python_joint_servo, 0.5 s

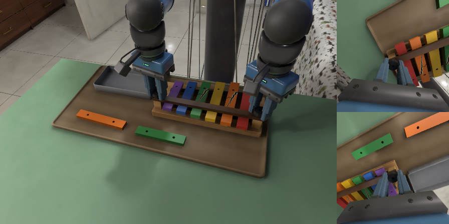R joints -3 7 99 0 -106 -153, 475 -198 86, 0 0 -100, -41 -91 0, 26. L joints -19 19 83 0 -101 153, 525 66 86, 0 0 -100, -71 -70 0, 25. Torso joints 731. Base. Camera 938 -67 515, -67 -15 -73, -14 99 -8
right.servo_j([-0.047, 0.119, 1.724, -0.002, -1.844, -2.675])
right.gripper.move(0.026)
left.servo_j([-0.326, 0.326, 1.440, -0.003, -1.767, 2.676])
left.gripper.move(0.025)
torso.move(0.731)
base.move(0.000, 0.000, 0.000)

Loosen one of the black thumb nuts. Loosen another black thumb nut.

right.servo_j([-0.048, 0.116, 1.726, -0.001, -1.843, -2.741])
right.gripper.move(0.041)
left.servo_j([-0.327, 0.327, 1.441, -0.003, -1.769, 2.741])
left.gripper.move(0.040)
